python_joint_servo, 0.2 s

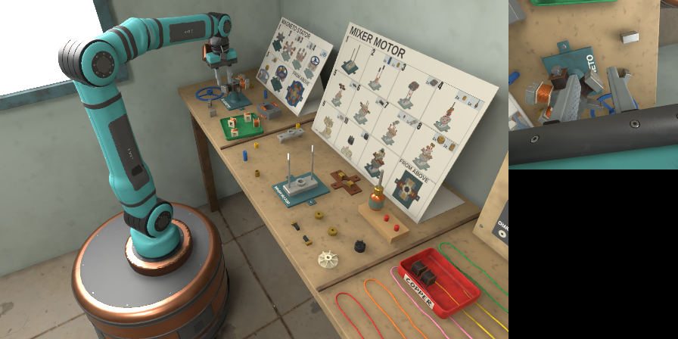R joints -59 -6 109 0 78 -58, 332 450 138, -1 0 -100, -90 -44 0, 35. Camera 544 -952 802, -7 78 -63, 100 3 -7
arm.servo_j([-1.026, -0.112, 1.899, 0.005, 1.354, -1.006])
arm.gripper.move(0.035)

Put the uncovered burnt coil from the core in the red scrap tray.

arm.servo_j([-0.991, -0.031, 1.841, 0.002, 1.331, -1.040])
